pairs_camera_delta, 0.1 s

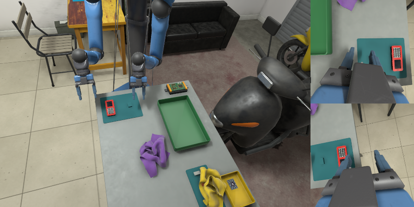R -379 -39 1020, 9 95 29, -96 16 -24, 70. L -98 -37 1080, -2 96 29, -99 2 -12, 47. Base. Camera 1741, 8 -62 -78

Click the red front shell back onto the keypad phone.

done
